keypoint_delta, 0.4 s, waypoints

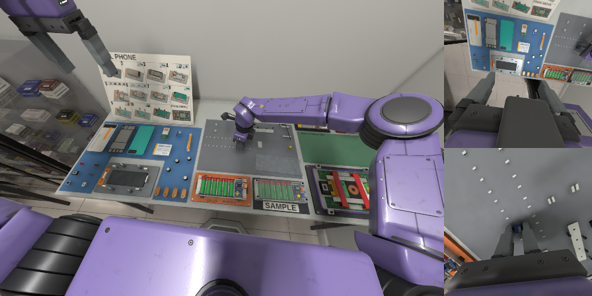R 84 562 370, 0 100 0, 40 0 92, 22. L -300 184 327, 0 100 0, 99 0 -12, 94. Base. Head 7 58. Camera 1382, 0 85 53, 100 0 0

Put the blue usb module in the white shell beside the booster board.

R500499500509501520491501480 L500500500 B500500500
